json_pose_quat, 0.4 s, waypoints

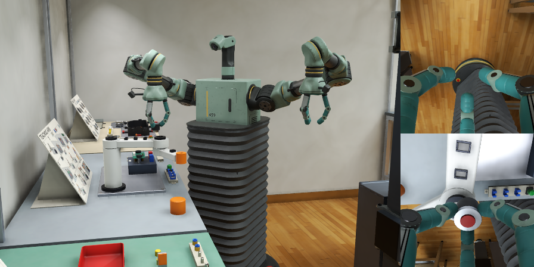R 544 -59 260, -1 0 -100, -99 -12 1, 27, tips 0 -22 146, 20 11 146, -18 11 146. L 420 520 297, 0 -1 -100, 95 -31 0, 34, tips 0 25 147, 22 -13 147, -21 -12 147. Base. Camera 1892 909 522, -85 -49 -18, -49 87 -1
{"right": {"position": [0.544, -0.059, 0.260], "rotation": [0.003, 0.750, -0.662, -0.001], "gripper": 0.027, "thumb": [0.000, -0.022, 0.146], "index": [0.020, 0.011, 0.146], "middle": [-0.018, 0.011, 0.146]}, "left": {"position": [0.420, 0.520, 0.297], "rotation": [0.001, 0.808, 0.589, -0.003], "gripper": 0.034, "thumb": [0.000, 0.025, 0.147], "index": [0.022, -0.013, 0.147], "middle": [-0.021, -0.012, 0.147]}, "base": [0.000, 0.000, 0.000]}

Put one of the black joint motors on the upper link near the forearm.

{"right": {"position": [0.550, -0.035, 0.254], "rotation": [0.000, 0.765, -0.645, 0.000], "gripper": 0.013, "thumb": [0.000, -0.003, 0.137], "index": [-0.003, -0.002, 0.132], "middle": [0.005, -0.002, 0.132]}, "left": {"position": [0.420, 0.519, 0.298], "thumb": [0.000, 0.026, 0.147], "middle": [-0.022, -0.012, 0.147]}}
